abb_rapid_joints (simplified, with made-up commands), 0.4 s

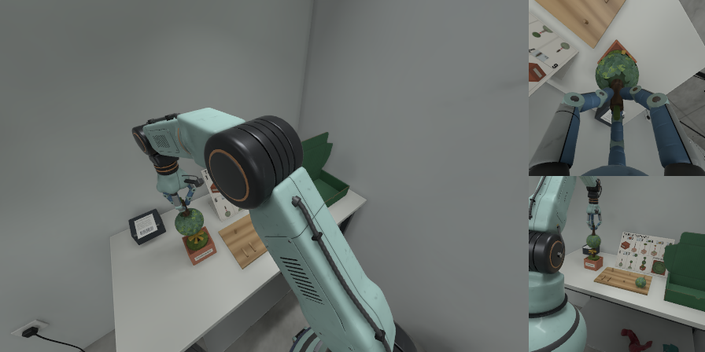R joints -16 28 73 -2 72 -87, 542 152 296, 1 0 -100, -23 97 0, 11, tips 0 -14 145, 12 6 145, -12 7 145. Torso joints 283. Base. Camera 42 160 747, 64 -45 -62, -57 -82 0
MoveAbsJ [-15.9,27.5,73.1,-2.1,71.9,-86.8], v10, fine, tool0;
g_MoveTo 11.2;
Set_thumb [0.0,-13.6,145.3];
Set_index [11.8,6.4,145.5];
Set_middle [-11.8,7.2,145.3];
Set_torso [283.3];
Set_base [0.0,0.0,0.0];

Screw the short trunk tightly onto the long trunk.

MoveAbsJ [-16.0,27.8,73.5,-2.3,71.4,-31.6], v10, fine, tool0;
g_MoveTo 0.1;
Set_thumb [0.0,5.0,134.5];
Set_index [-12.6,-6.8,127.6];
Set_middle [11.6,-6.4,128.2];
Set_base [-0.1,-0.1,0.0];
